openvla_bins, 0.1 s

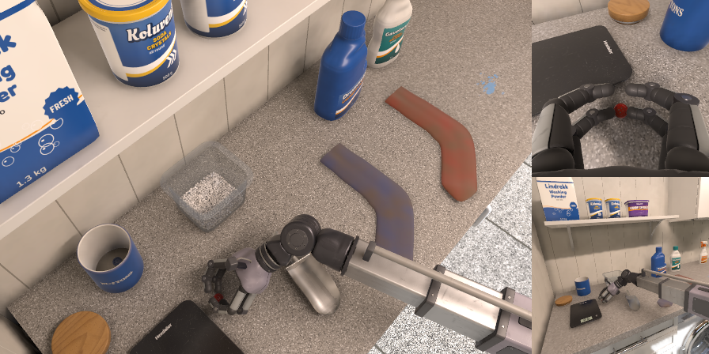R -113 257 1025, -74 58 33, -40 -78 49, 12, tips 18 -14 131, 18 14 130, -18 16 133, -18 -15 133. Camera 1946, 1 -53 -85

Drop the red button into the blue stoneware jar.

127 124 121 128 128 128 24 128 128 128 128 128 128 128 128 128 128 129 127
